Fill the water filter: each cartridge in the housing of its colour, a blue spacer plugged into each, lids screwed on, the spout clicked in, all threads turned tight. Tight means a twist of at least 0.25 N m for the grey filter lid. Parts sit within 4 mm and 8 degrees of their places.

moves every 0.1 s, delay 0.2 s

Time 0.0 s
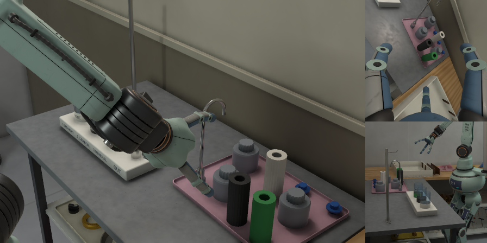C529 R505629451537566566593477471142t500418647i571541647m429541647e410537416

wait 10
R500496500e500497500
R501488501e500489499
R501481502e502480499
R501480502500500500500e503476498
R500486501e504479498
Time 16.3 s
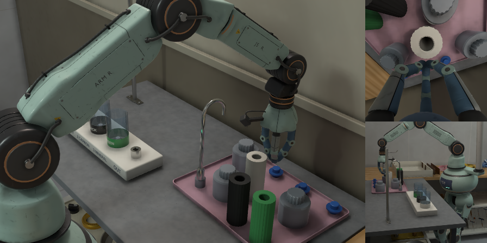C529 R560675521500600500530500595000t500492647i506503648m494503648e494569484

Rt500476501i521512501m479512501
Rt500469500i532519499m468519499
Rt500470499i529517499m471517499
hold
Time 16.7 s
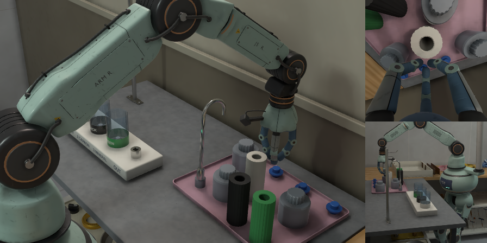C529 R560675521500600500530500595023t500478648i516509648m484509648e494569484

Ri508505499m492505499
hold
hold
hold
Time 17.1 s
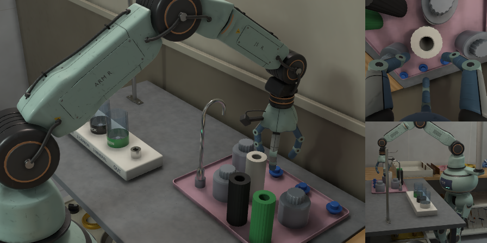C529 R560675521500600500530500595074t500454647i539522647m461522647e494569484

R500490500
R500480500
R500476500
R500480500
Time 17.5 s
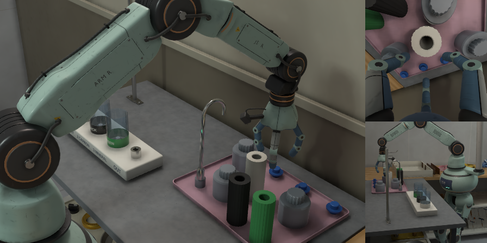C529 R560672521500600500530500595076t500454646i540523646m460523646e493568484

R500487500
hold
hold
R500500500
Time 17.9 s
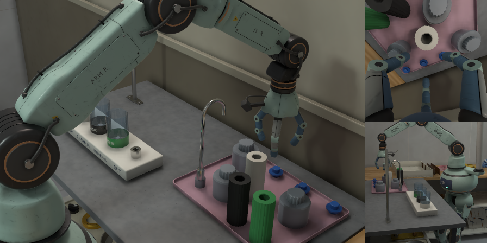C529 R560665521500600500530500595076t500454646i540523646m460523646e491565482

hold
hold
R493500498500499500500t500501500
R484500497500498500500i499500500m501500500
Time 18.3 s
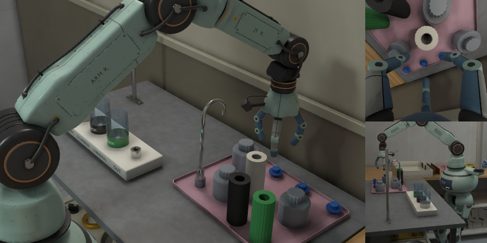C529 R560665521500600500530500595076t500454646i540523646m460523646e491565482

R477500496500498500500t500506499i493496499m507496499
R473501496500497500500t500502500i498499500m502499500
R477502496t500506499i493496499m507496499
R483502497500498500500t500499501i501501501m499501501
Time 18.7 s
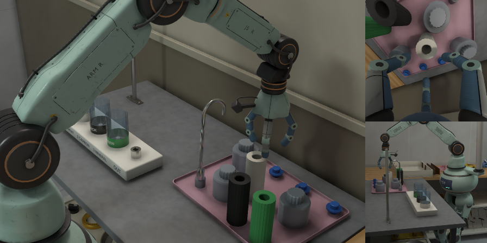C529 R554665520500600500528500596072t500456646i538522646m462522646e488561482

R492501499
R497501500
Rt500499500
hold
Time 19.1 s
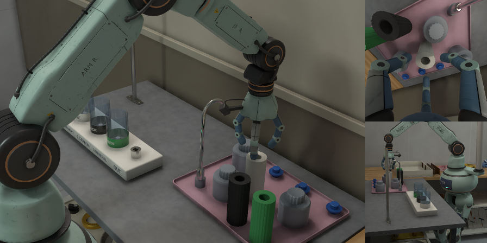C529 R547666518501600500525500597067t500458647i536521647m464521647e483556481

hold
R502506500
R504512500
R503516500
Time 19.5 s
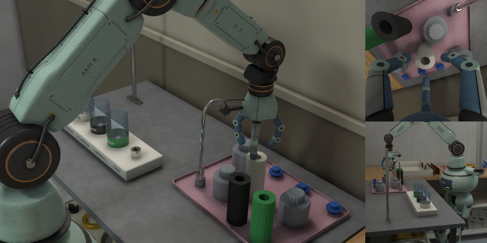C529 R547666519500600500525500597069t500457647i537521647m463521647e483556481

R501516500
R500514500
R500513500
R500508500
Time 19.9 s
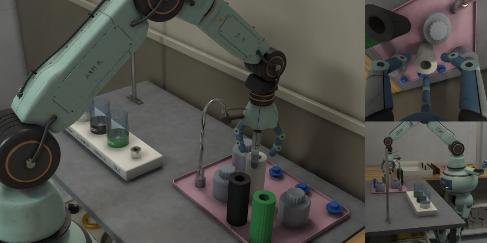C529 R548672518500600500525500597069t500457647i537521647m463521647e486559482

hold
hold
Rt500505500i495497500m505497500
hold
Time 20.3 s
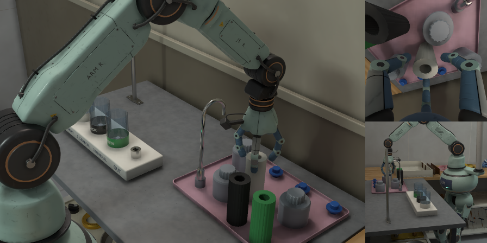C529 R548676518500600500525500597069t500457647i537521647m463521647e487561483

Rt500505500
Rt500505500i495497500m505497500
Rt500505500i495497500m505497500
Rt500505500i495497500m505497500
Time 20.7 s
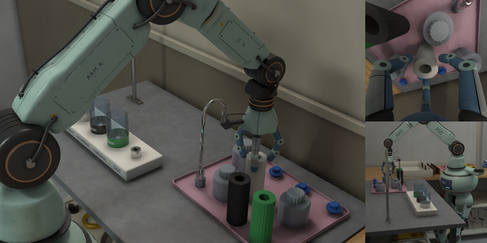C529 R548676518500600500525500597059t500462647i532519647m468519647e487561483

Rt500505500i495497500m505497500
Rt500505500i495497500m505497500
Rt500502499i498498499m502498499
Rt500508497i490494496m510494496
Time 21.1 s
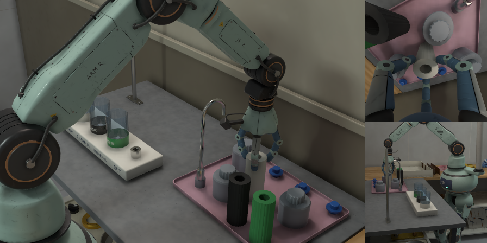C529 R548676518500600500525500597048t500467647i527516647m473516647e487561483

Rt500515495i482489492m518489492
Rt500519493i477487489m523487489
hold
hold
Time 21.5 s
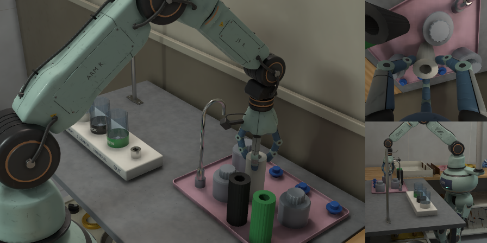C529 R548676518500600500525500597045t500469646i526515647m474515647e487561483

R500485500
R501470502
R504460511
R507460522499500500500
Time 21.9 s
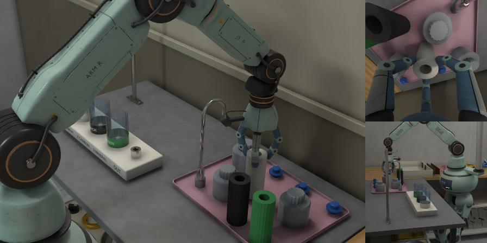C529 R548671519500600500525500597045t500469646i525515646m474515647e486560482

R510464535498500499500
R509472545498500498500
R504478550499500497500
R497480552499501497500
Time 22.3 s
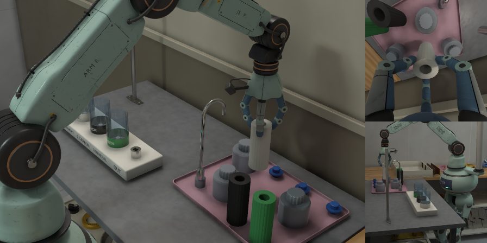C529 R551655530501600499525501597045t500469646i525515646m474515647e484558484

R486483549
R475486545499500499500
R465488541499500500500
R459491535
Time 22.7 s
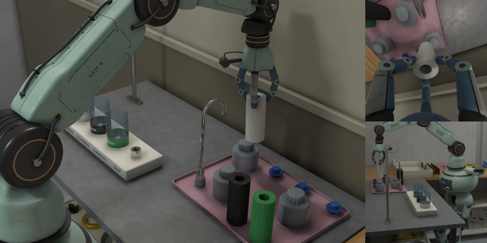C529 R548647551504600497525502597045t500469646i525515646m474515647e483566494

R454493531499500501500
R452494527499500502500
R451494525499500502500
R450494524499500502500
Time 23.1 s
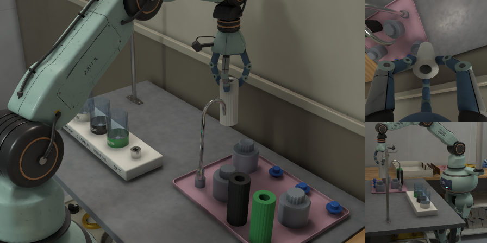C529 R529644566504600495525504597045t500469646i525515646m474515647e475565501

R450495524
R451495525499499501500
R451495526
R451495526500500502500
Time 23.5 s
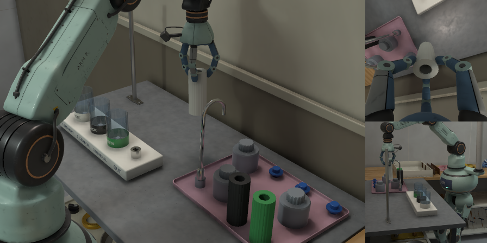C529 R508641576502600493525506597045t500469646i525515646m474515647e465562506

R452494525
R452494526
R452495526
R452495525501500500500
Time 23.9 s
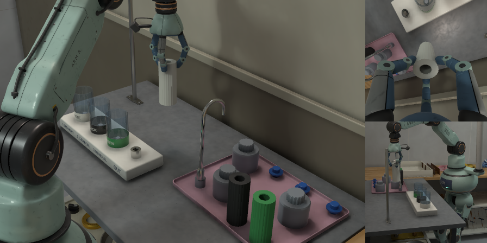C529 R489639586500600493525507597045t500469646i525515646m474515647e456563511

R451495525502500500500
R451494525
R451495524502500500500
R450496523502500500500
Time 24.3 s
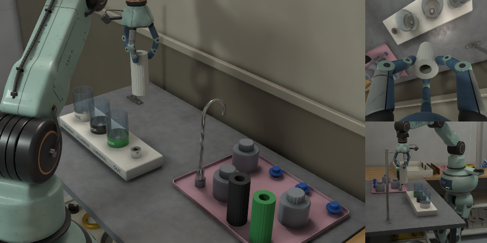C529 R465637598500600494525506597045t500469646i525515646m474515647e447566516

R448496521502500500500
R448496520503500500500
R447498517503500500500
R449500514503500501500
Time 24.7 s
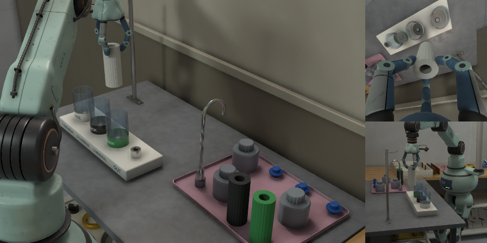C529 R443635608501600496525503597045t500469646i525515646m474515647e437571522

R460504510
R472507506
R487506503501501500500
hold
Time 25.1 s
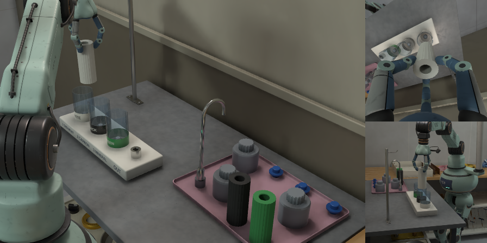C529 R423636613500600499525501597045t500469646i525515646m474515647e427577526

hold
hold
hold
R497505494
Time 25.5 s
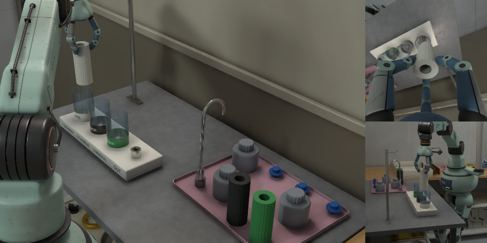C529 R421637613501600500526500597045t500469646i525515646m474515647e425577526

R494513489
R495521490500499500500
R498529494
R500535498
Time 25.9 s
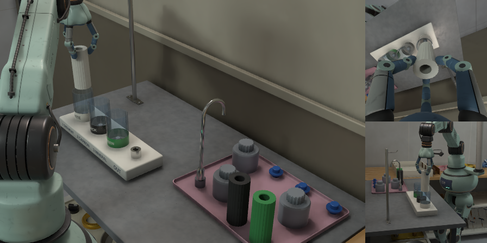C529 R420640611501600500526500597045t500469646i525515646m474515647e425573524

R500535500i479486489
R500535500
R500532500
R500524500
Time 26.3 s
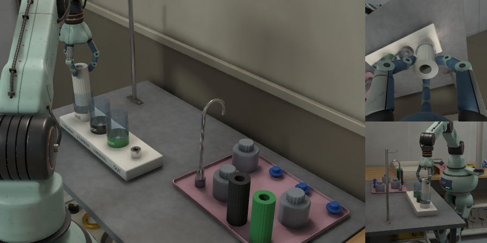C529 R419653610501600500525500597045t500469646i525515646m474515647e425574524

R500517500
R500513500
R500512500
R500507500
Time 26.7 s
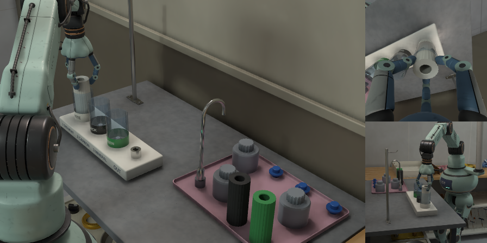C529 R419665610501600500525500597044t500469646i525515646m474515646e425577526

hold
hold
hold
R500503500t500509497i489493496m512493496
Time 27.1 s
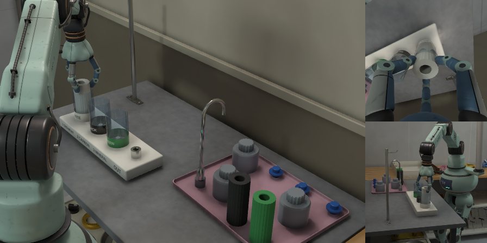C529 R420667610501600500525500597044t500469646i525515646m474515646e425578527

Rt500501500i499500500m501500500
Rt500498500i502501500m498501500
Rt500496500i503502500m497502500
Rt500489500i510505500m491505500
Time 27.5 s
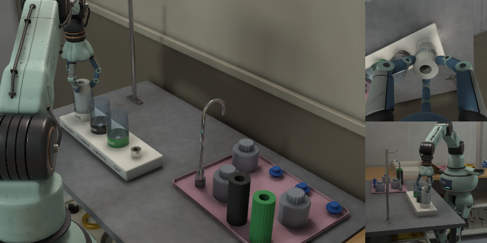C529 R420667610501600500525500597047t500468646i526516646m473516647e425578527

Rt500490500i510505500m490506500
Rt500494500i507504500m493504500
Rt500499500m498501500
Ri501500500
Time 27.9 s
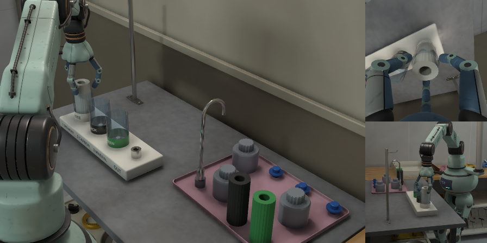C529 R420668610501600500525500597067t500458646i535520647m464521647e425578527

hold
hold
R501486498
R503473495
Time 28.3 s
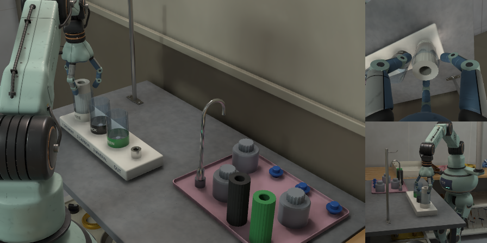C529 R420668610501600500525500597068t500458646i536521646m464521647e425578527

R510466484
R518467471
R524474461
R527483456
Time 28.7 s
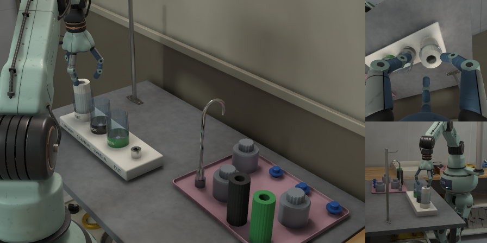C529 R423656605501600500525499597068t500458646i536521646m464521647e426571523

R529487454
R529488454
R529487453
R529488453
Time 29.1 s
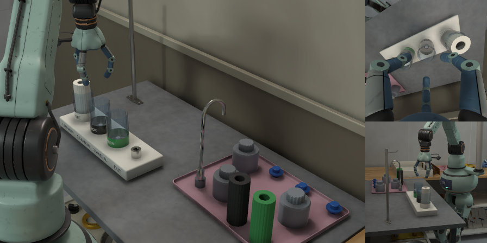C529 R433649589501600501525499597068t500458646i536521646m464521647e432553508

R529489455
R530489455499501500500
R532491455
R533494456499500500500
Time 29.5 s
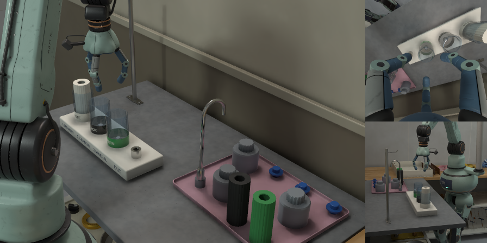C529 R446644569501600501525499597068t500458646i536521646m464521647e436541491

R535496457
R535498459
R538501460499500500500
R539504462
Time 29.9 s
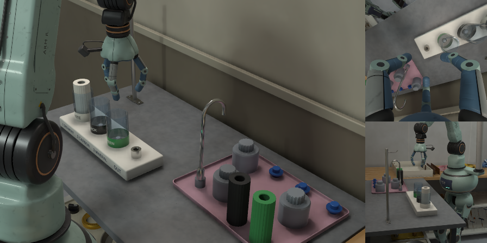C529 R462641548500600501526499597068t500458646i536521646m464521647e439534477

R540506464
R541508465t500499500i501501500m499500500
R542511467
R543514469499501500500
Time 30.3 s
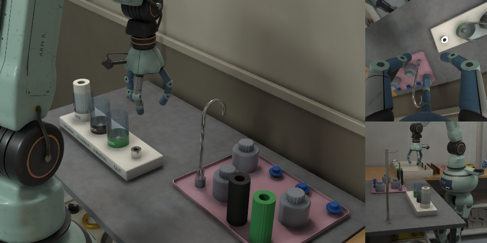C529 R479643531500600501526499597068t500458646i536521646m464521647e441532469

R545516470
R545516471
R544516472
R544517472
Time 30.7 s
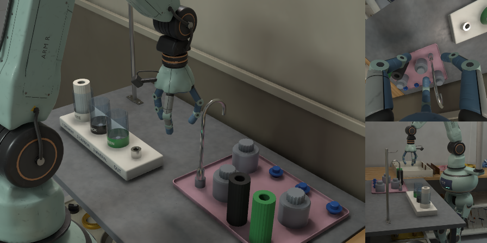C529 R498649517499600501526500596070t500457646i537521646m463521647e448533468

R545517472
R545517472
R545517472
R543518473
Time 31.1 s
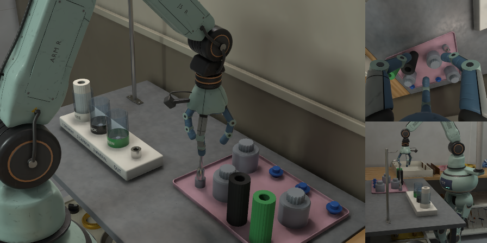C529 R517656505499600500527500596070t500457646i537521646m463521647e459537469

R532519481
R518519490
R507512496
R502504499
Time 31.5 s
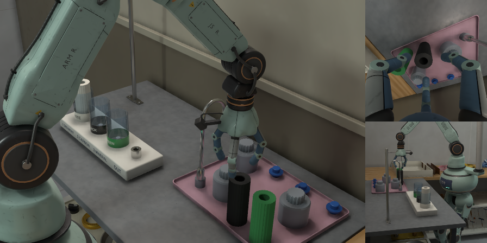C529 R533664495500600500527500596070t500457646i537521646m463521647e472543469

hold
hold
hold
R503506501
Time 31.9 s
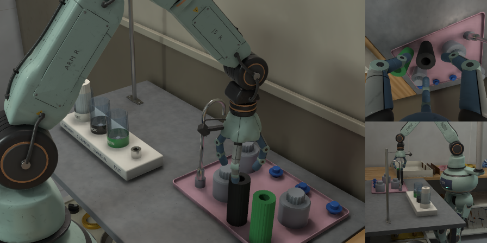C529 R534666494500600500527500596070t500457646i537521646m463521647e474544469

R505512501
R504515501
R501515500
R499514500
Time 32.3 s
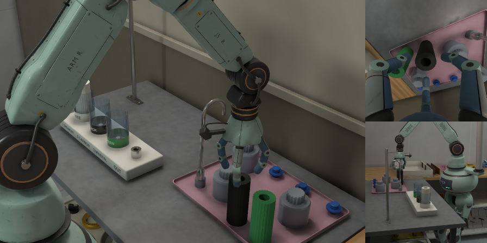C529 R535669495500600500527500596070t500457646i537521646m463521647e476546470

R499513500
R500508500
hold
hold
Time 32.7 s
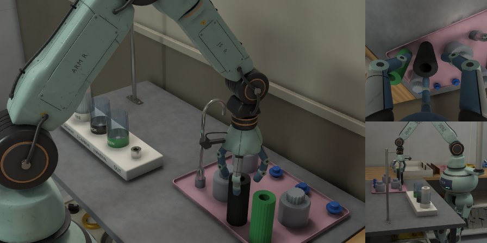C529 R535675495500600500527500596070t500457646i537521646m463521647e479548471

Rt500505500i496498500m505498500
hold
Rt500505500i496498500m505497500
Rt500505500i496497500m505497500
